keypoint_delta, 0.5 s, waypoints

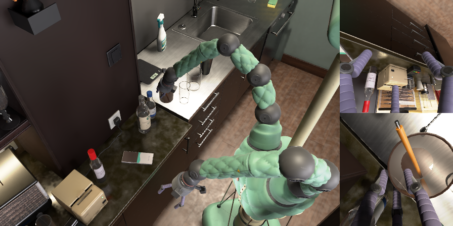R -56 1276 1223, -27 91 33, 77 0 64, 32. L 1 1187 539, -43 90 0, 39 19 -90, 92. Camera 1367, 0 77 64, 100 0 0

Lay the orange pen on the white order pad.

R509452492507505496505502497 L500500500
